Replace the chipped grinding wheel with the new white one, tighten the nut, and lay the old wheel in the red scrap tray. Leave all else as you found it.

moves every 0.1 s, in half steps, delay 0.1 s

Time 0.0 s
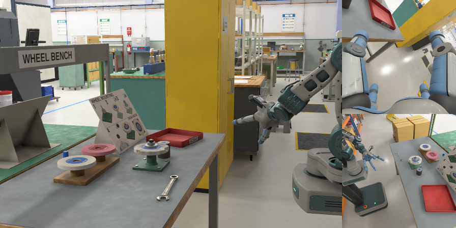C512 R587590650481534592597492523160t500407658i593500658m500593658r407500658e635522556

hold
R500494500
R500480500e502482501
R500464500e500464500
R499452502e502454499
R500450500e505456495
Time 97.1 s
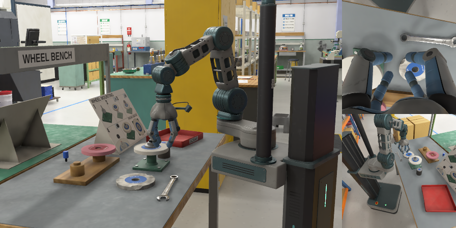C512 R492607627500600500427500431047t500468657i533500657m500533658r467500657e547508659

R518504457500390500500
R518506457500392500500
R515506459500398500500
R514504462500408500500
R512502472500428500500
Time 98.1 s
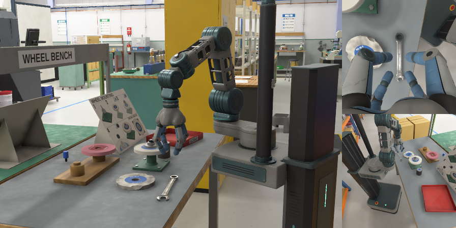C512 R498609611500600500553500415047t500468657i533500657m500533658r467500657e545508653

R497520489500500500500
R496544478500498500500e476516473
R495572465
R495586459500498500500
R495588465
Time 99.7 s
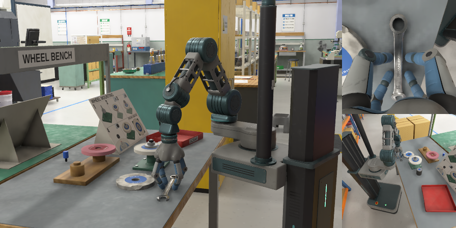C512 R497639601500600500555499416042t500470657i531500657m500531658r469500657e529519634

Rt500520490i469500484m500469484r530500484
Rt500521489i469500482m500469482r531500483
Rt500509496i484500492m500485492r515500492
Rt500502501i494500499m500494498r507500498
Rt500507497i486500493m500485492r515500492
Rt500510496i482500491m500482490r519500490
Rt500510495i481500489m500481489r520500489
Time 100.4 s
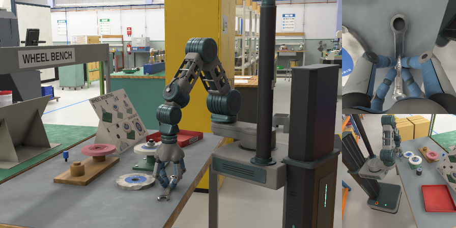C512 R497640601500600500554500416018t500481653i518500653m500518654r480500654e529519634

Rt500511494i480500488m500480488r521500488
Rt500512494i479500488m500479487r522500487
Ri478500487m500478487r523500487
Rt500513493i477500486m500477486r524500486
Rt500514493i476500485m500476485r525500485
Rt500514492m500475484r526500484
R500500500t500515492i474500484m500474483r527500483
R500486500t500516491i474500482m500473482r528500482
R500466500i473500482
R500440500t500517490i472500481m500471480r530500480
R500420500t500518490i471500480
R500400500t500518489i470500479m500470479r531500479
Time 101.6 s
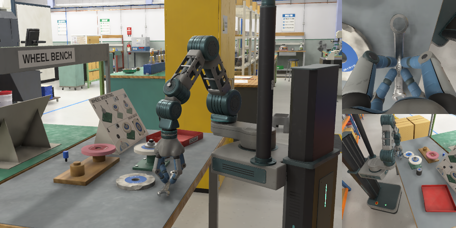C512 R497633601500600500555500416018t500481653i518500653m500518654r480500654e532516637

R499388502t500519489i469500478m500469478r532500478
R498392506t500520488i468500477m500468477r533500477
R494406515498498499500i468500476m500467476r534500476
R484434537496492499500
R472460563494488498500
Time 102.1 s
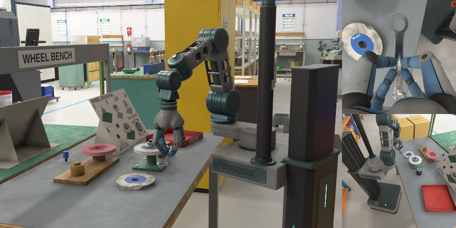C512 R496607602500600499555499417018t500481653i518500653m500518654r480500654e542510648

R461482589492482498500
R454492606490480499500
R452496613487478501500
R453498611487480501500
R458500600489482501500
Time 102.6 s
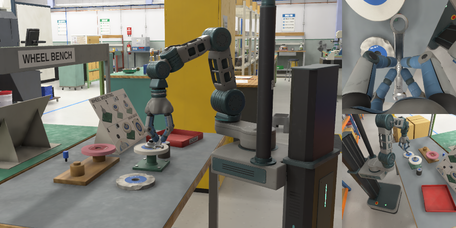C512 R488602622501600492566494425018t500481653i518500653m500518654r480500654e545509660

R465502584491486502500
R479510554496490501500e484510527
R488520528498494501500
R497516510
hold
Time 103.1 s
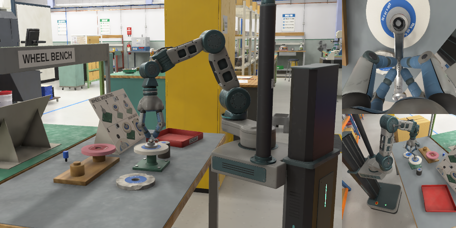C512 R479604643502599485576488437018t500481653i518500653m500518654r480500654e542511667

R500498500
hold
hold
R502502501500498500500
R504506501500496500500
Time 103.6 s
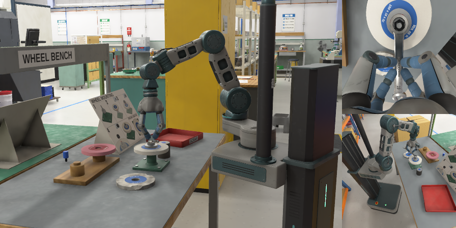C512 R479605644502599484576489437018t500481653i518500653m500518654r480500654e542512667

R504508501
R500506500
R501502498
R501500496
R502500494
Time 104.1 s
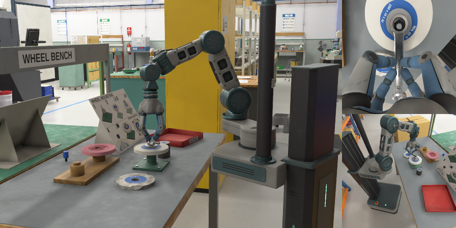C512 R479606644502599485578489438018t500481653i518500653m500518654r480500654e541512667

R500502492
R500504494504500501500
R502508494510498501500
R502510494514498502500
R502510494514500502500
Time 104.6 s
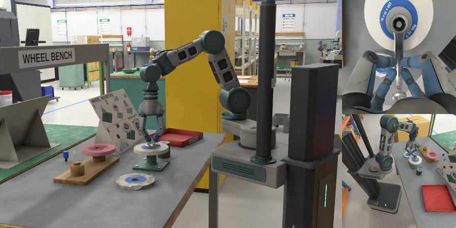C512 R480608643502599488578491438018t500481653i518500653m500518654r480500654e541512666

R501510496514500502500
R501510496512500501500
R501508498508500502500
R500506500
hold
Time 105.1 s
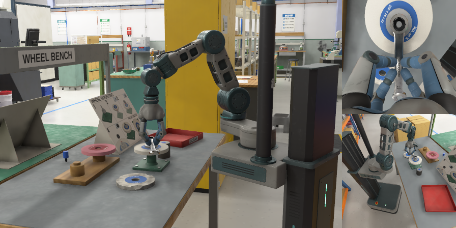C512 R480610642500600500578499437018t500481653i518500653m500518654r480500654e540512662

hold
hold
R502502501500498500500
R502504501
R496504499500506500500
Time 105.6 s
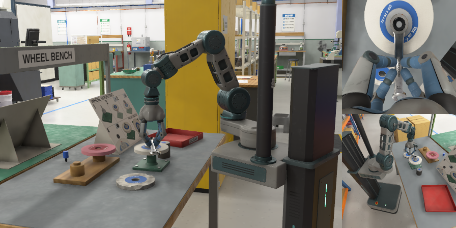C512 R480611642500600500578500437018t500481653i518500653m500518654r480500654e540512662

R486502498500518500500
R473500501500534500500
R464500503500548500500
R456500509500560500500
R453500514500566500500
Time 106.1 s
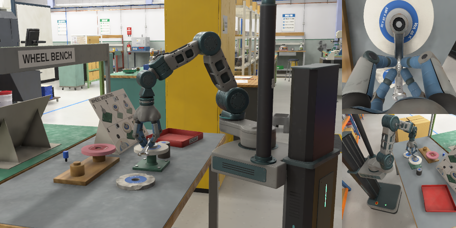C512 R474612642500600500558500419018t500481653i518500653m500518654r481500654e536513660

R452500522500570500500
R453500527499570502500
R458500534499572502500
R460500539501572502500
R465500544502572501500
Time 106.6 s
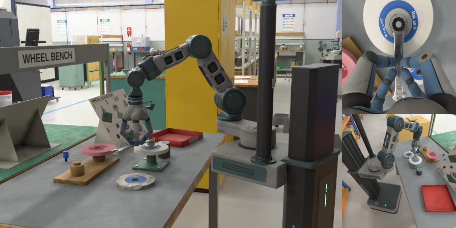C512 R462612648500600499501499400018t500481653i518500653m500518654r481500654e527516660

R470500548502574501500
R477500552502572501500
R484500552502568501500
R489500549502564501500
R493500548502558501500
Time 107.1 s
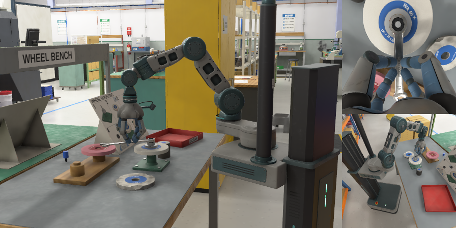C512 R457612658500600499448499415018t500481653i518500653m500518654r481500654e523518663

R499500543502550501500
R500500537502542501500
R502500530502532501500
hold
hold
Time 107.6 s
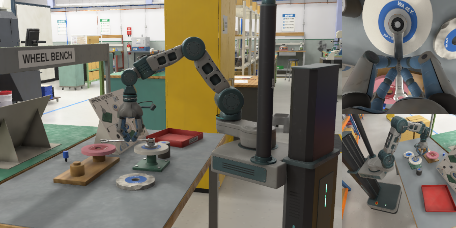C512 R456612664499600499428499431018t500481653i518500653m500518654r482500654e522518666

R502502517502514499500
hold
hold
R504500524502524501500
R504500530502532499500
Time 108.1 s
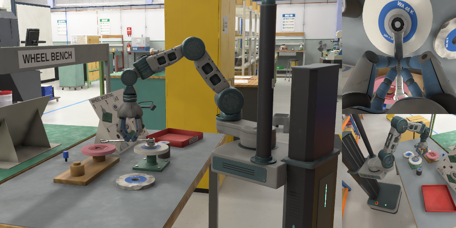C512 R456612664500600499427499431018t500481653i518500653m500518654r482500654e522518666

R503502526502528499500
hold
R503500519
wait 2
R506500524502524499500
R507500529502530499500
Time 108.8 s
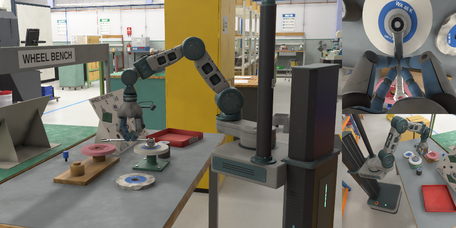C512 R456612665500600499423499437018t500481653i518500653m500518654r482500654e522518666

R505502526501528498500
hold
hold
R505500518
hold
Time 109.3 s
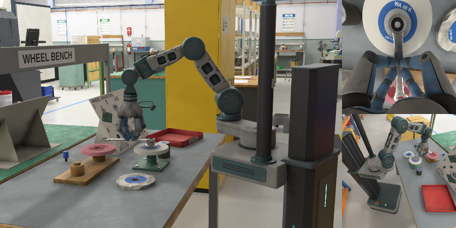C512 R456612667500600499418499442018t500481653i518500653m500518654r482500653e523518667

R506500522502520499500
R507500527502528499500
R509502529502530499500
hold
hold
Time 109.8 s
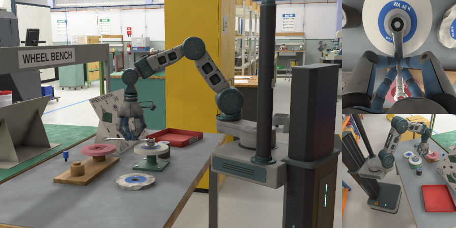C512 R456612668499600499415499447018t500481653i518500653m500519654r482500654e523518667

hold
R508500525501524498500
R509500527501530498500
hold
hold
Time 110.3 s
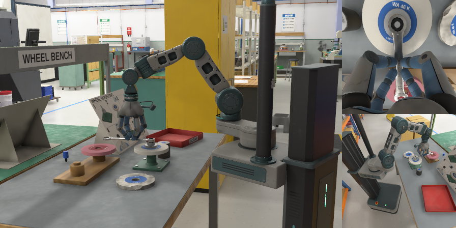C512 R457612669499600499412499452018t500481653i518500653m500519654r482500653e523518668

hold
R510502524502524499500
R511502528502528499500
hold
R508502523501522498500
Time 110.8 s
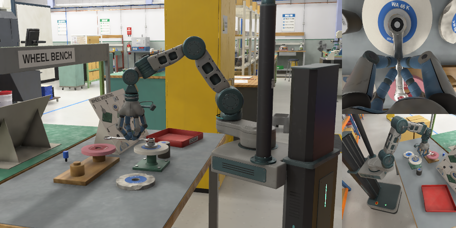C512 R457612670499600499411499455018t500481653i518500653m500519654r482500653e524517668

hold
hold
hold
R510500524502524499500
R512500526502528499500
R512502526
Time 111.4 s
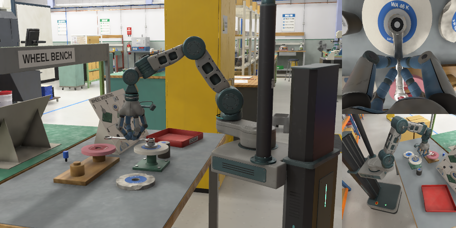C512 R457612670499600499410498457019t500481653i518500653m500519654r482500653e524517668

R510502524501522496500
hold
hold
R512500524502524499500
R512500526502528499500
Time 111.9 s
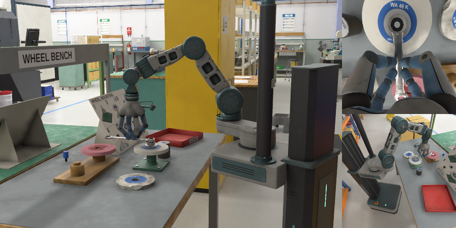C512 R457612671499600499408499460019t500481653i518500653m500519654r482500653e524517669

R512502524
hold
hold
R512502524501524496500
R513502527501528496500
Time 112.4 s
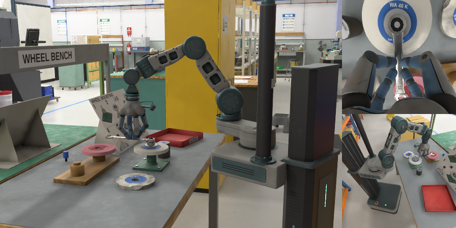C512 R458612671499600499407498463019t500481653i518500653m500519654r482500653e524517669

hold
hold
hold
R513502522502524499500
R514502525502528499500
R514502525501526496500
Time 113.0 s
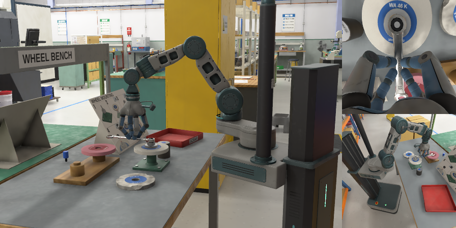C512 R458612672499600499406498467019t500481653i518500653m500519654r482500653e525517669

hold
hold
R506500510503500497500
R499500496503480497500
R498498493501480498500
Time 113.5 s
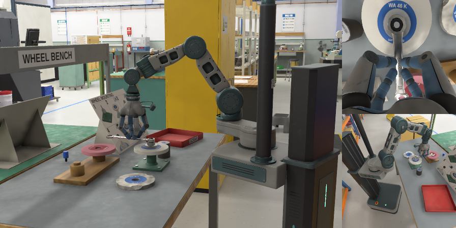C512 R458612672499600499406498465019t500481653i518500653m500519654r482500653e524517669

R499492498501488498500
R501478502
R501464502
R505454495500490500500
R512452480500484500500
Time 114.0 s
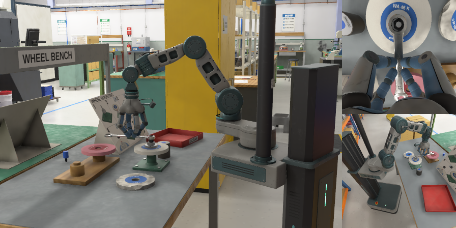C512 R457608671500600500409499458019t500481653i518500653m500519654r482500654e525517668

R522466458500472500500
R533486441501458498500e531490486
R547500420501442498500
R557504406500432500500
R562504397500428500500
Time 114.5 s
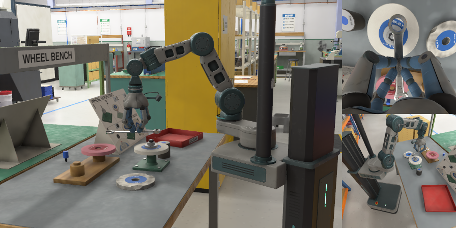C512 R464602659500600500427500432019t500481653i518500653m500519654r482500654e532513664

R562504395500428500500
R560504394500426500500
R562504395500426500500
R560504394500426500500
R560504394499428498500
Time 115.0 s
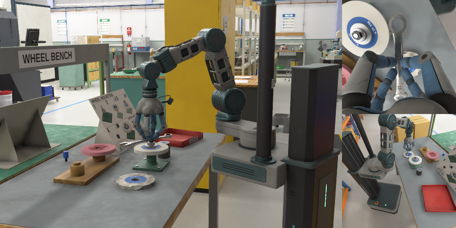C512 R480603631499600500485500401019t500481653i518500653m500519654r482500654e541510657

R559504398499428498500
R556508403500432500500
R546520421500446500500
R535538441498460499500
R519566468498476499500
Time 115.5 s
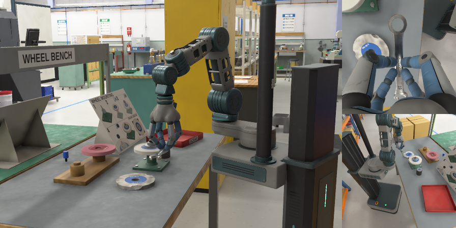C512 R494606605500600501545501411019t500481653i518500653m500519654r482500654e542509649

R510590486
R503604497500498500500
R499602502
R499582504e469530471
R499558502e477524479
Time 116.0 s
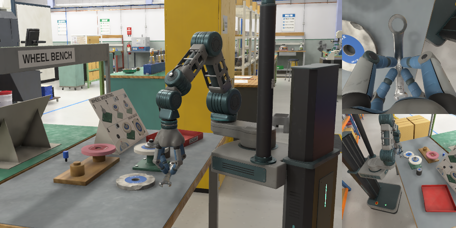C512 R497629601500600501555500417019t500481653i518500653m500519654r482500654e533514638

R499538502e483518485
R499530502i468500477m500467476r531500477e486512490
Rt500509494i480500487m500479486r519500487e493508496
Rt500489502i507500500m500505499r493500500
Rt500474504i527500504m500525503r474500504
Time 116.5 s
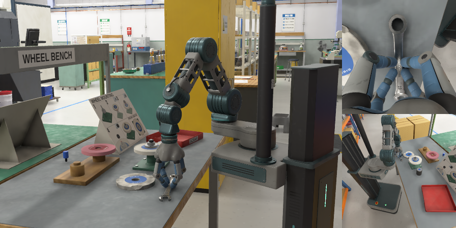C512 R497639601500600500555500416019t500481653i518500653m500519654r482500654e529519634

Rt500470505i531500505m500530504r469500505
hold
Rt500492501i511500501m500512501r488500501
Rt500499500m500503500r497500500
R500486500t500491500i511500500m500510500r490500500
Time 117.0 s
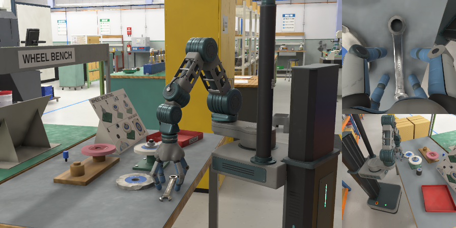C512 R497639601500600500555500416076t500452658i547500658m500547657r453500658e529519634

R500460500t500479500i522500500m500522500r478500500
R498428499500502500500t500468500i533500500m500533500r467500500
R496402501500506500500t500464500i538500500m500538500r462500500
R484400506500524500500t500476500i528500499r472500499
R465418513501548498500t500486499m500516499
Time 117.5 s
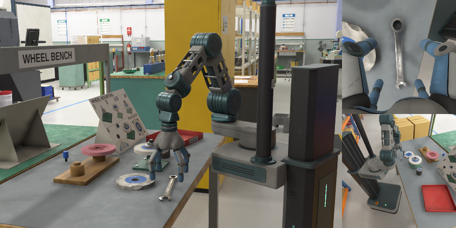C512 R497629601500600500554500416126t500426658i571500659m500571658r429500659e535513640

R445448520501574498500t500496499
R429476524501596498500
R420496528500610500500
R417508529500614500500
R422514528500608500500
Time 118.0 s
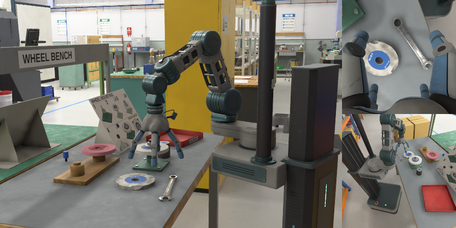C512 R482613606500600500486500401160t500407657i593500657m500594657r406500657e532513644

R429512526500600500500
R443510520499580502500
R458506516499558502500
R477504508499534502500
R491502504
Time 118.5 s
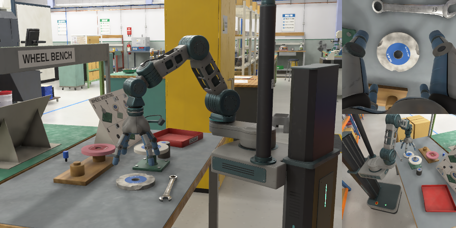C512 R465616612500600500419500442160t500407657i593500657m500594657r406500657e521517642

hold
hold
R500500500500500500500
hold
R500504500
R502526501e492514500
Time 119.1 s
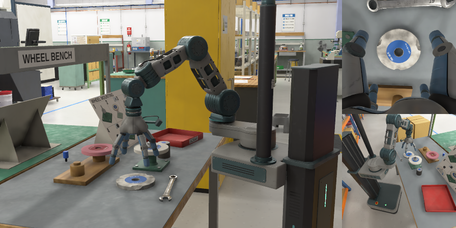C512 R464617613500600500415500447160t500407657i593500657m500594657r406500657e520517642

R502550501
R502570501
R500576500
R500564500
R500546500t500506500i494500500m500494500r506500500
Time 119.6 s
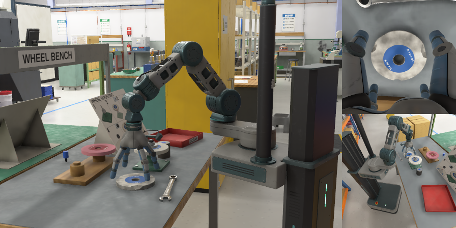C512 R464630613500600500415500447160t500407657i593500657m500594657r406500657e515522640

R500536500t500512500i488500500m500488500r512500500
R500532500t500512500i488500500r512500500
R502520501t500511500i489500500m500489500r511500500
Rt500499500i497500500m500489500
Rt500512502i482500503m500483503r518500503
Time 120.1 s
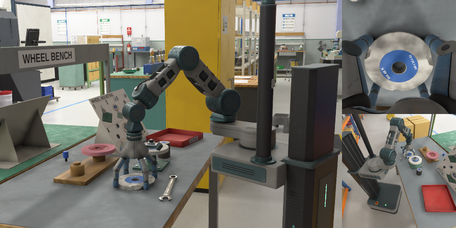C512 R464640613500600500415500447146t500418657i583500657m500583657r417500657e512526638

Rt500526503i462500503m500463503r538500503
Rt500538501i445500498m500446499r555500499
hold
Rr554500498
R500492500i446500497
R500474500
R498444499
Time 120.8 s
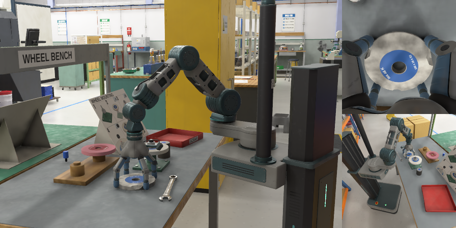C512 R464639613500600500415500447143t500419657i581500658m500581658r419500658e512526638

R500416500
R500392500
R499380502
R503388513
R508408531500502500500
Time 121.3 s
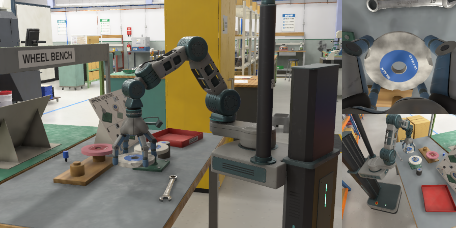C512 R464615613500600500415500447143t500419657i581500658m500581658r419500658e520518642

R513436559501504498500
R520462586501506498500
R527482607500508500500
R530492616502508501500
R531496621502506501500
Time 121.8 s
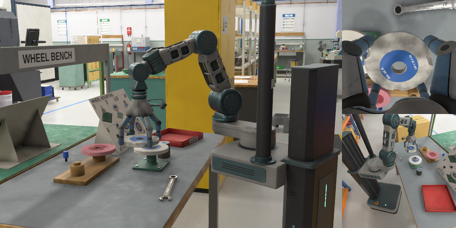C512 R469603633500600500413500451143t500419657i581500658m500581658r419500658e531512653

R529496620500506500500
R529496620500508500500
R530496618501508498500
R530496618501508498500
R532496619502508499500
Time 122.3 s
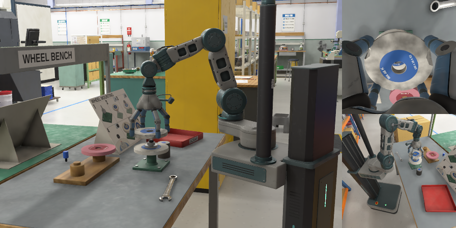C512 R477603664500600499410500456143t500419657i581500658m500581658r419500658e543510667

R531496621502510501500
R530496618500508500500
R530496618500508500500e519508545
R532496619502508501500
R532496619502508501500
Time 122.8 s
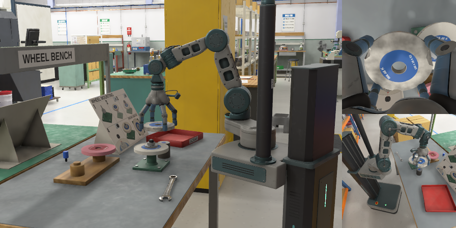C512 R486603696500600499407500463143t500419657i581500658m500581658r419500658e549510677

R530496618502508501500
R527496619502508501500
R529496620500508500500
R530496618500508500500
R530498618502510501500
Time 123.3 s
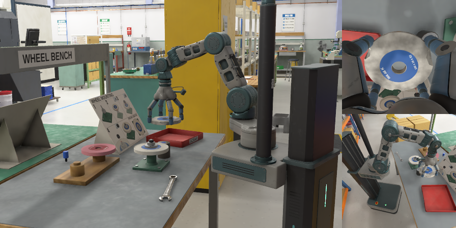C512 R493603724500600499405500468143t500419657i581500658m500581658r419500658e551513689

R530496618502508501500
R530496618502508501500
R530498616502508501500
R529500614502508501500
R523510598502508501500
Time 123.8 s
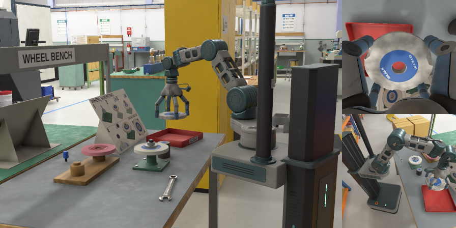C512 R501603755500600499403500475143t500419657i581500658m500581658r419500658e549521704

R517530573
R509554544
R504576522502502501500
R500580506
R498564499
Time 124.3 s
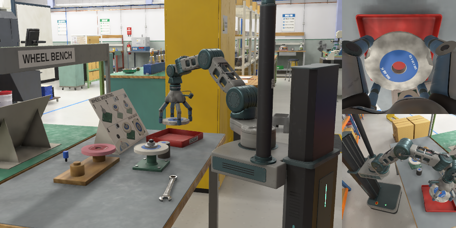C512 R506617773500600499402500479143t500419657i581500658m500581658r419500658e546532716

R497536497
R499514496
hold
Ri446499497r554499498
Ri446499497r554499498
Ri446499497r554499498
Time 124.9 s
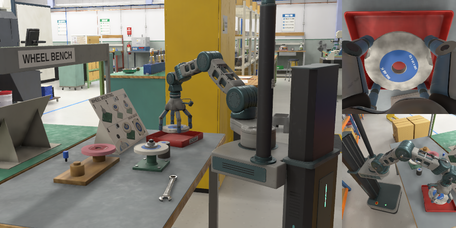C512 R506625773500600500402500479143t500419657i581500658m500581658r419500658e545535718

Ri446499498r554499498
R500508500i446499498r554499498
R500532500i446499498r554499498
R498548499i446499497r554499498e497524512
R498544499t500536501i446499497r554499498
R500534500i446499497r554499498
